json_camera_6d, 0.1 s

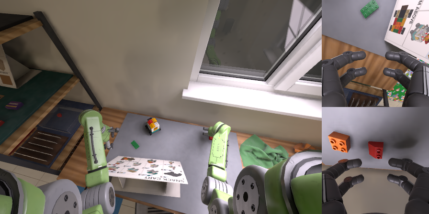R 380 194 896, 21 26 94, -96 -11 24, 48, tips 19 -32 131, 18 32 130, -18 32 131, -18 -32 131. L -306 206 726, 0 61 79, 14 78 -61, 34, tips 19 25 130, 18 -25 131, -18 -25 130, -18 24 130. Base. Camera 880, 0 -62 -79
{"right": {"position": [0.380, 0.194, 0.896], "rotation": [-0.171, 0.958, -0.232, -0.963, -0.113, 0.244], "gripper": 0.048, "thumb": [0.019, -0.032, 0.131], "index": [0.018, 0.032, 0.130], "middle": [-0.018, 0.032, 0.131], "ring": [-0.018, -0.032, 0.131]}, "left": {"position": [-0.306, 0.206, 0.726], "rotation": [0.990, -0.108, 0.087, 0.139, 0.781, -0.608], "gripper": 0.034, "thumb": [0.019, 0.025, 0.130], "index": [0.018, -0.025, 0.131], "middle": [-0.018, -0.025, 0.130], "ring": [-0.018, 0.024, 0.130]}, "base": [0.000, 0.000, 0.000]}

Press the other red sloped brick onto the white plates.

{"right": {"position": [0.380, 0.192, 0.894], "rotation": [-0.171, 0.957, -0.234, -0.963, -0.113, 0.244], "gripper": 0.048, "thumb": [0.019, -0.032, 0.131], "index": [0.018, 0.032, 0.130], "middle": [-0.018, 0.032, 0.131], "ring": [-0.018, -0.031, 0.131]}, "left": {"position": [-0.306, 0.207, 0.726], "rotation": [0.990, -0.109, 0.087, 0.139, 0.781, -0.608], "gripper": 0.034, "thumb": [0.019, 0.025, 0.131], "index": [0.018, -0.026, 0.130], "middle": [-0.018, -0.025, 0.130], "ring": [-0.018, 0.024, 0.130]}, "base": [0.000, 0.000, 0.000]}
